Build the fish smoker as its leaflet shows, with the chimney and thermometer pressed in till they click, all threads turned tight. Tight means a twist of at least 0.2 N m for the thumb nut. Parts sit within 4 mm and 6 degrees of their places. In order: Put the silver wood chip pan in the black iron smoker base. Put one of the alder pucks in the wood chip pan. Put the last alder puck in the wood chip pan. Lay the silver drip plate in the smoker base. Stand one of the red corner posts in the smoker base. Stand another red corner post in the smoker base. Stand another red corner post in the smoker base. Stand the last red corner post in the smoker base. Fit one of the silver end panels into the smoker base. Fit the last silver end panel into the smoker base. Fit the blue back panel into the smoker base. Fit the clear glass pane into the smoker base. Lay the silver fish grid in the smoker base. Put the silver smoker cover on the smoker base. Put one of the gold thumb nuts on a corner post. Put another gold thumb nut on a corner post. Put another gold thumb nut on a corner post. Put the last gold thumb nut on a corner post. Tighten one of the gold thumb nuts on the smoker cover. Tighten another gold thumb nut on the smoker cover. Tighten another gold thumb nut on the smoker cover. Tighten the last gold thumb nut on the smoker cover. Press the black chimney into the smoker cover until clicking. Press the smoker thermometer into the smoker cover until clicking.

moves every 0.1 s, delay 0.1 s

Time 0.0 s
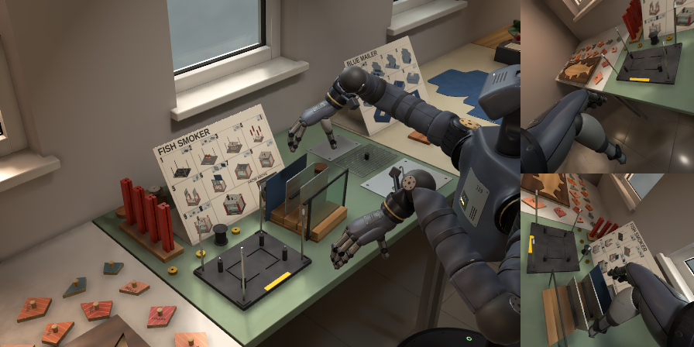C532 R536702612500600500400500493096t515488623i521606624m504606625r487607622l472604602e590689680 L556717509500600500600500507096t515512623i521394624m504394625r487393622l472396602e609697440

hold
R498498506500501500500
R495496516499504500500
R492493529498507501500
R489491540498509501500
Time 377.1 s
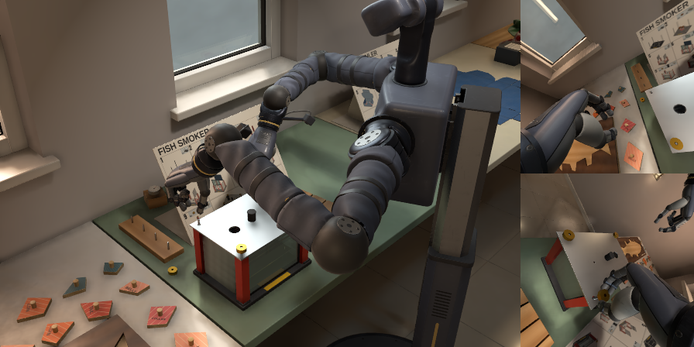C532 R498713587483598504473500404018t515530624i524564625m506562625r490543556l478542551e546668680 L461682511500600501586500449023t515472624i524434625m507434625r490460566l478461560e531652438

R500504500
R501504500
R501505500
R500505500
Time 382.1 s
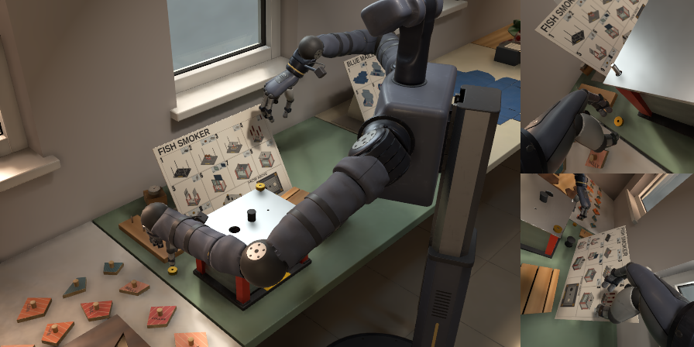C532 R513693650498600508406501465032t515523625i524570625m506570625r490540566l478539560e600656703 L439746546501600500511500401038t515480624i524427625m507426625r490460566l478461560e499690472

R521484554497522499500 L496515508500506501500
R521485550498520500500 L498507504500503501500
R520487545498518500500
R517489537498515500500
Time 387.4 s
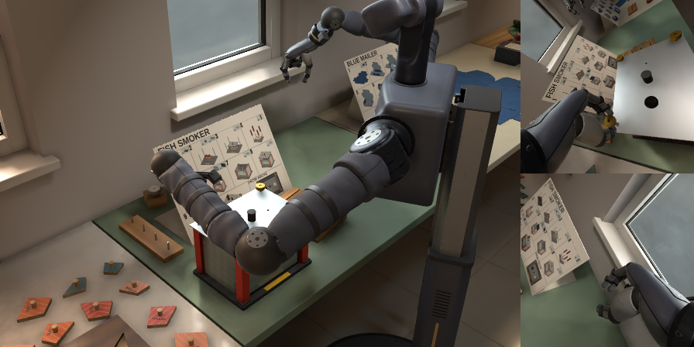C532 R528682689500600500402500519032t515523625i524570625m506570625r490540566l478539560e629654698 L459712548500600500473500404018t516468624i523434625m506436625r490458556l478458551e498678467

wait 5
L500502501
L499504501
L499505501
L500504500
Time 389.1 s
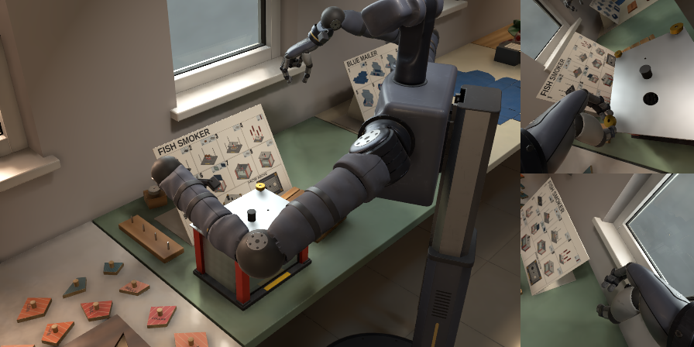C532 R528682689500600500402500519032t515523625i524570625m506570625r490540566l478539560e629654698 L458717548500600500473500404018t516468624i523434625m506436625r490458556l478458551e499680467

hold
L500501500
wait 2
Lt500492498i499505499m500503499r500499500
Lt500498500i500501500m500501500r500499500
Lt500501500i500499500m500499500r500501500
Lt500502500i500498500m500497500r500501500
Lt500503500i500496500m500496500
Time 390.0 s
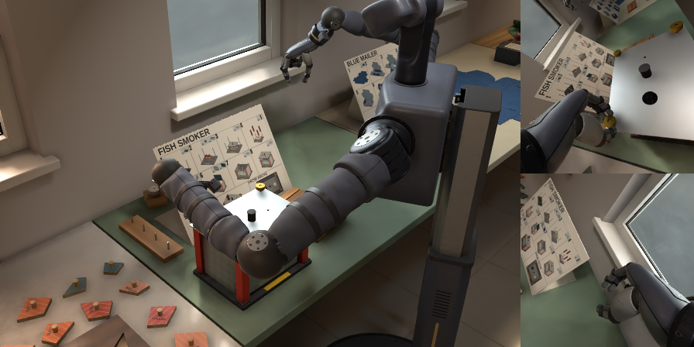C532 R529682689500600500402500519032t515523625i524570625m506570625r490540566l478539560e629654698 L458718548500600500473500404020t515469624i524434625m506435625r490458556l478458551e499680467

Lt500504500i500496500m500496500
Lt500505500r500500502l500501501
Lt500504500i500499500m500498500r500500504l500501503
Lt500503500r500501503l501502506
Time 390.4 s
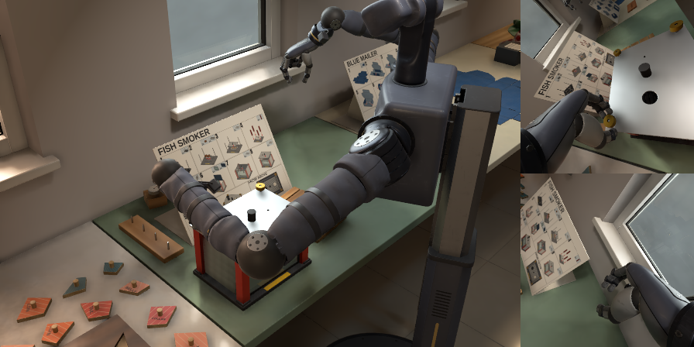C532 R528682689500600500402500519032t515523625i524570625m506570625r490540566l478539560e629654698 L458718548500600500473500404028t515473624i524429625m506431625r490458557l478459551e499680467

Lt500502500r500501506
Ll500501502
Lr500500504l500500502
Lr500500502
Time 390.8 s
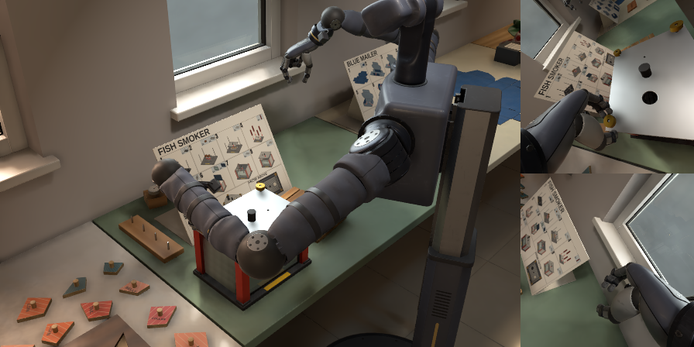C532 R528682689500600500402500519032t515523625i524570625m506570625r490540566l478539560e629654698 L458718548500600500473500404032t515476624i524429625m506430625r490460563l479461556e499680467

L500499500r500500502l501501502
Ll500500502
L500498500l500500502
L500496500
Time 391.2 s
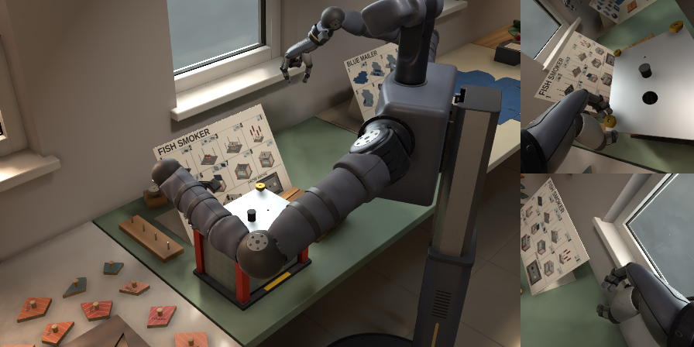C532 R529682689500600500402500519032t515523625i524570625m506570625r490540566l478539560e629654698 L458718548500600500473500404032t515476624i524429625m506430625r490460566l478461559e499680467

L500493500
L500491500
L501488499
L501488499
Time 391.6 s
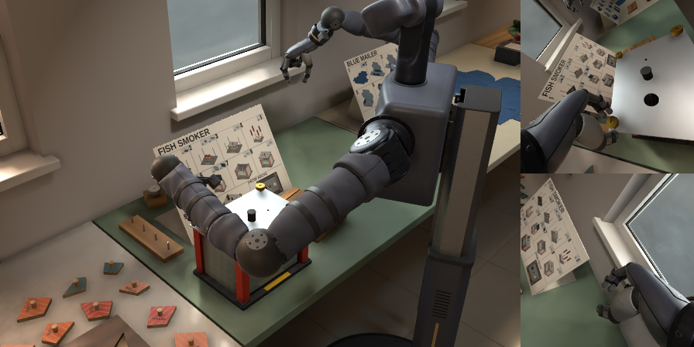C532 R528682689500600500402500519032t515523625i524570625m506570625r490540566l478539560e629654698 L458715548500600500473500404032t515476624i524429625m506430625r490460566l478461560e498680467

L500492500
hold
hold
R499501498500499500500 L500500500t500502500i500499500m500498500
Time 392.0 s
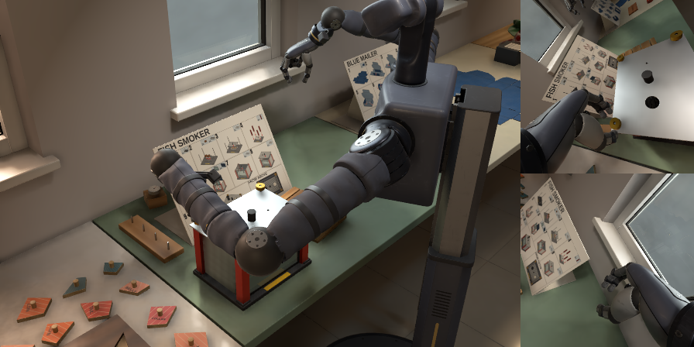C532 R529682689500600500402500519032t515523625i524570625m506570625r490540566l478539560e629654698 L458712548500600500473500404032t515476624i524429625m506430625r490460566l478461560e498679467

R496505491500495500500t500498500i500502500m500502500 L500495500500497500500
R492510481500489500500 L500490500500494500500
R486517470500481500500 L500490500500489500500
R482522460499476501500 L499493499500484500500
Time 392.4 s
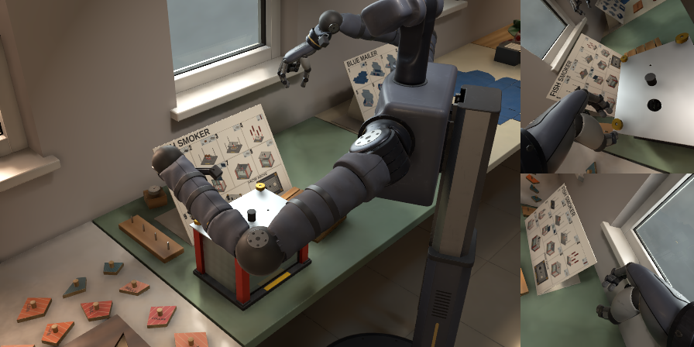C532 R526685683500600501400500507035t514522625i524572625m506572625r490540566l478539560e627654698 L458709548500600500479500402035t515478624i524428625m506428625r490460566l478461560e498678466

R481526453499472501500 L499495498500478500500
R482527449500470501500e468504508 L499496498500473500500
R484528448500469501500e464505507 L498497497500470500500
R487527448500468501500e462507505 L498499496500470500500
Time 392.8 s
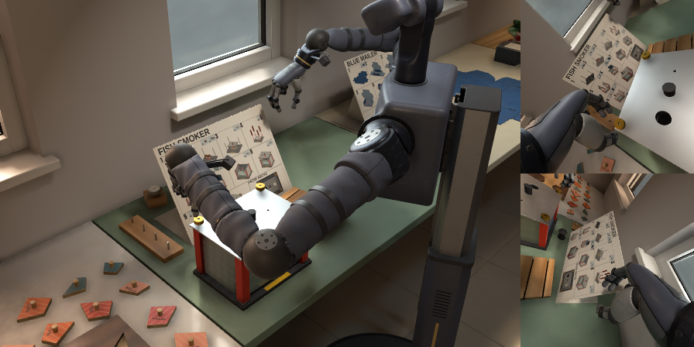C532 R518696662499600500407500464036t514521625i524572625m506572625r490540566l478539560e616656701 L458707548500600500514500401035t515478624i524428625m506428625r490460566l478461560e502675461

R491526449500468501500e462511503 L497501495500470500500
R493525449499469501500e459512500 L496502493500470500500
R494522449499469501500e455513497 L495505491500471500500
R494518450500469501500e452513494 L495507490501471500500
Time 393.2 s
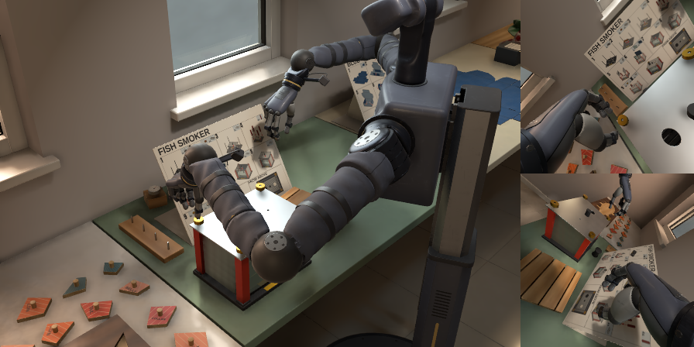C532 R514708640499600499434499425036t514521625i524572625m506572625r490540566l478539560e598660702 L456708545501600500556500417035t515478624i524428625m506428625r490460566l478461560e506673456

R493512451500469501500e449512490 L493508488501470499500
R491507452500469500500e445511485 L492510487500470499500
R489501452500469500500e441507479 L492511486500470500500
R486496453500469500500 L492510486500470500500
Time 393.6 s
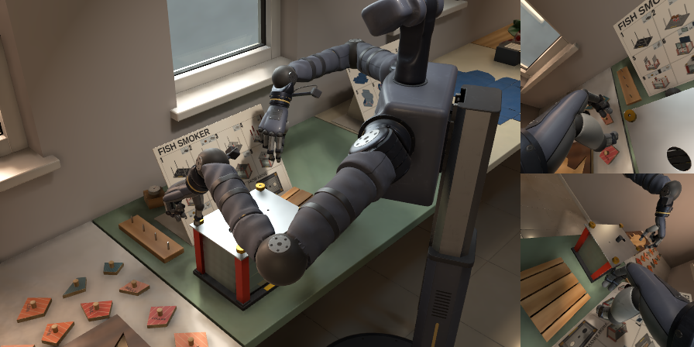C532 R511713618499600499476499403036t514521625i524572625m506572625r490540566l478539560e575665698 L453712540501600501587499450035t515478624i524428625m506428625r490460566l478461560e508673454

R484491455500469500500 L493509487500470500500
R483490456500470499500 L494507489500469500500
R483491461501473499500 L497502494499469500500
R484494467501477500500 L500497499499470500500e483509522
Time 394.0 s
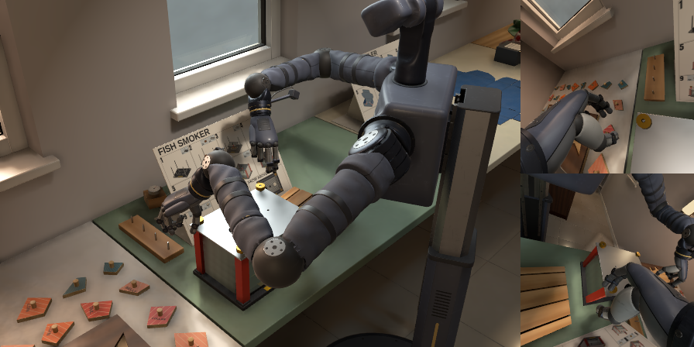C532 R504709599500600499521499402036t514521625i524572625m506572625r490540566l478539560e550667683 L450715534501600502600499494035t515478624i524428625m506428625r490460566l478461560e507676456

R487501475501482500500 L503490506499471500500
R491507481500486500500 L507486511499472500500
R495511489500492500500 L509484515499476500500e477505535
R497512495500496501500 L508485516499480500500e477490530
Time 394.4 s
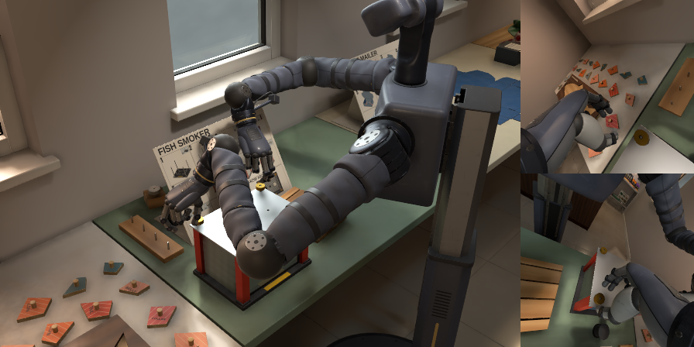C532 R499710588501600500546499411036t514521625i524572625m506572625r490540566l478539560e535668668 L452711537499600502593500536035t515478624i524428625m506428625r490460566l478461560e499681467

R499508499 L509487517499483499500e476467523
L509489516499484499500e477452521
L509493515499484499500e481453521
L509498515500485499500e485461524
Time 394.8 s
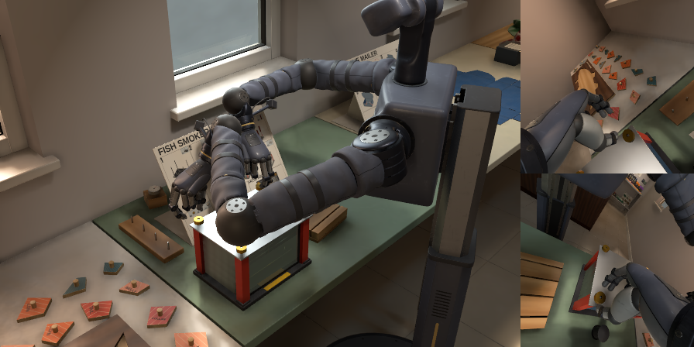C532 R498713587500600500548500412036t514521625i524572625m506572625r490540566l478539560e534669666 L455706544499600500581500559035t515478624i524428625m506428625r490460566l478461560e489669478

Re499497500 L508507513500488500500e490477521
L506515510500491500500e493490518
L504518505500495499500e496493512
L502515502e498494506
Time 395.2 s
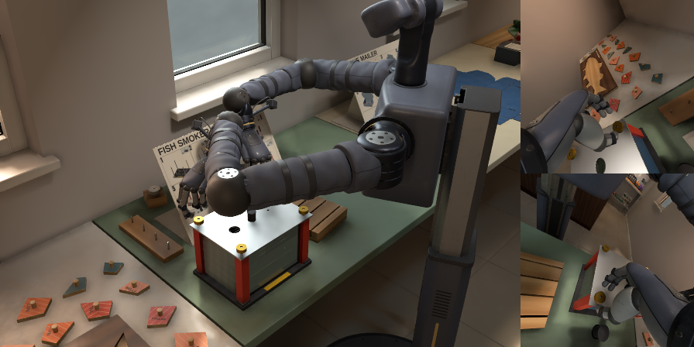C532 R498713588500600500547500412036t514521625i524572625m506572625r490540566l478539560e534669667 L458710549500600500570500572035t515478624i524428625m506428625r490460566l478461560e484658487

L501507501500500500500
L501503500
hold
hold
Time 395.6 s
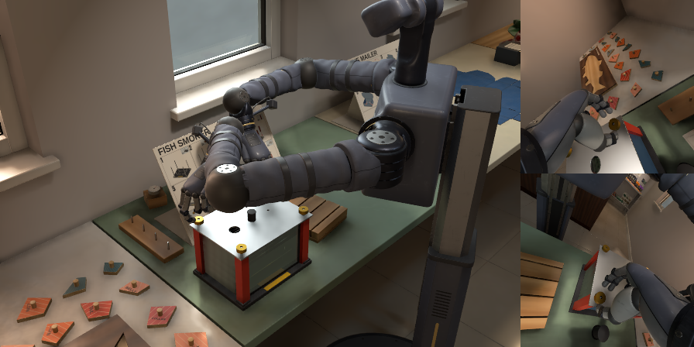C532 R498713588500600500547500412036t514521625i524572625m506572625r490540566l478539560e534669667 L459713549500600500569500572035t515478624i524428625m506428625r490460566l478461560e483656488

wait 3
R500502499t501502500i500498500m500498500 L500502499t500497500i500501500
R499505499 L501505499t501493499i500503500m500502500r500500499l501500499e499496500
R499507499 L501506499t500498500i500501500m500501500r499500500l501500500e500494500
R499506500 L501505500t500501500r500500501e500494499
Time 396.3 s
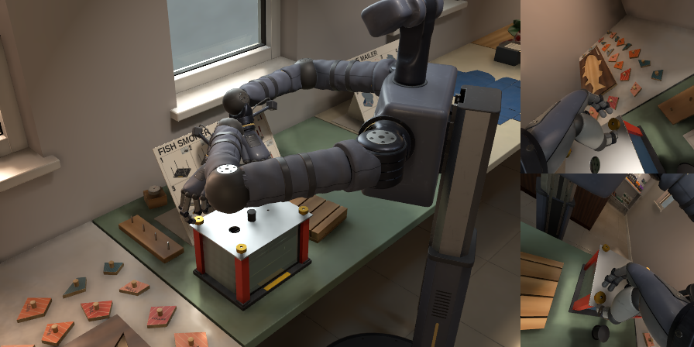C532 R498714587500600500547500412033t515523625i524571625m506571625r490540566l478539560e534669666 L459714549500600500569500572032t515476624i524429625m506428625r490460566l479461560e483656488

R500506500 L501506500r500500501e499497501
R500506500 L500505500e500495501
R500506500 L500506500e499495501
R500505500 L500505500e500496502
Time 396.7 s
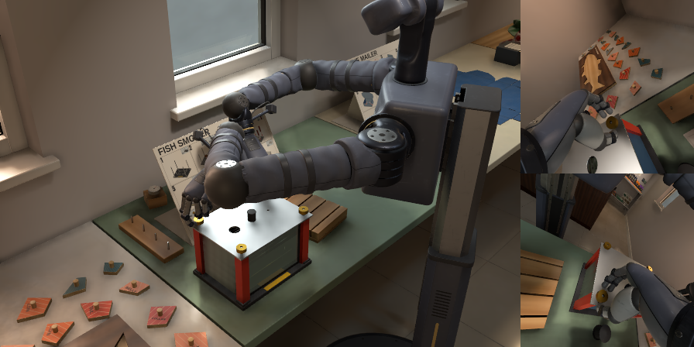C532 R498717587500600500547500412032t515523625i524570625m506570625r490540566l478539560e534670666 L459717549500600500569500572032t515476624i524429625m506429625r490460566l479461560e483654489

R500503500 Le500497500
hold
hold
hold
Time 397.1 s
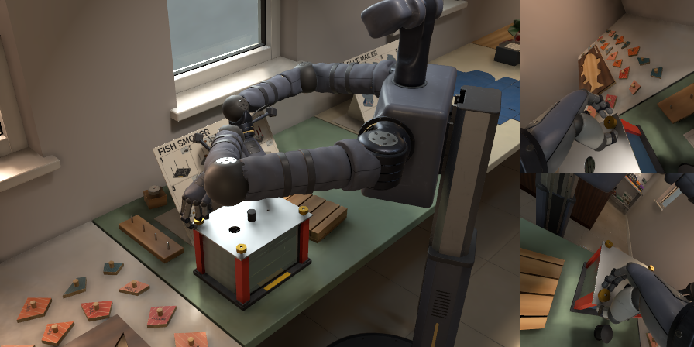C532 R498719587500600500547500412032t515523625i524570625m506570625r490540566l478539560e534672666 L459718549500600500569500572032t515477624i524429625m506429625r490460566l479461560e483653489

R501500500500501499500t500505500i500495500m500496500 Lt500497500i500504500m500503500
R500500500t500506500m500495500 L500501500500501500500t500496500i500505500m500504500
R500500500500502500500i500495500 Li500505500
R500500500500503500500t500505500i500494500m500495500 L500500500501503500500t500497500i500505500m500504500
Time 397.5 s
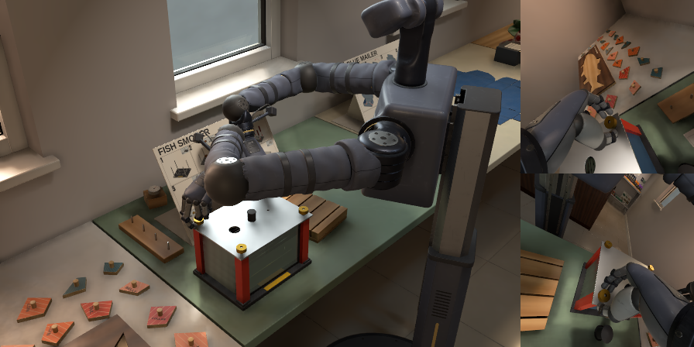C532 R498718587501600500547500412025t515527625i524567626m506567625r490540566l478539560e534672666 L459718549500600500570500572028t515474624i524432625m506431625r490460566l479461560e483653489

R500500500500507500500t500505500m500495500 L501499500501507500500t500497500i500505500m500504500
R501500500500513500500t500500499i500499499m500495500 L501499499500513500500t500497500i500505500m500504500
R501500500500522500500t500503499i499497499m500499500e511495515 L500500499500522500500t500501500i500500499m501504500
R500500500500530500500t501510498i499495499m500498499r500500499l501501499 L500500500500530500500i500500499m501504500
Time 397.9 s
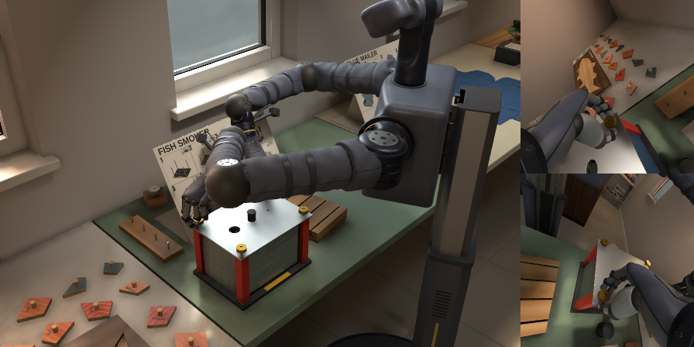C532 R498718587501600500536500407020t515529625i524564626m506563626r490540566l478539560e536672668 L459718549500600500577500564021t515472624i524436626m506436625r490460566l479461560e484652486

R500500501500537501500t502515496i499493498m500496497r500500497l501500497 L501500500500538500500m500504500
R501500500500543501500t503517495i499491498m500494497 L501500500500543500500t500497500i500502500m499500500e519497464
R501500500500544500500r500500497l501500497 L501500500501543500500t500492499i499505499m500501499r500500498l500500498
R501499499499542500500m500494498r500500497l501500497e510498510 L501499501501542500500t501488497i499507498m500503498r500500497l500500497
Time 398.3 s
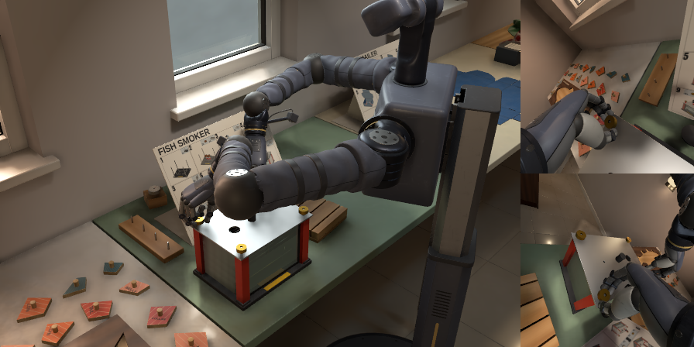C532 R498719587500600501483501401017t514530624i524563626m506562625r490540564l479539558e543668677 L459718548500600499599500515021t515473624i524435625m506439625r490460566l479461560e490651474

R501500499500541500500r500500497 L501500500500541500500t501487496i498509497m500506497
R501500499500541500500r500500497l500500498 L501500500501541500500r500500497l501500497e521497474
R501499499500541500500r500500497l500500498 L501500500501541499500r500500497
R501499498500539500500 L501499500501539500500i499509498l501499498e512494487
